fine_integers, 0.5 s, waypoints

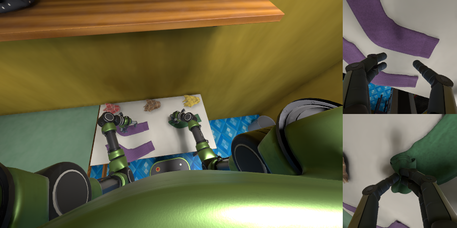R 492 -110 32, 22 22 -95, -68 -66 -31, 0, tips 0 -9 146, 12 8 146, -12 6 147. L 451 240 112, 0 0 -100, 27 -96 0, 56, tips 0 37 145, 12 -36 146, -12 -36 146. Base. Head -11 63. Camera 94 -12 945, 45 -9 -89, -19 -98 0
49183,-11044,3208,-26188,11128,-1758,0,0,-942,14550,1151,802,14618,-1152,648,14702,45135,23967,11216,31088,4274,-74,5608,0,3727,14523,1151,-3581,14639,-1152,-3602,14646,0,0,0,-1917,10984

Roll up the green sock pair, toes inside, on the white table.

48503,-11733,4811,-25493,9881,-2090,20,0,1526,13141,1151,-1036,13692,-1151,-1357,13644,45147,23962,11204,31083,4275,-80,5654,0,3787,14528,1152,-3633,14642,-1152,-3622,14656,8,15,-4,-1933,10984
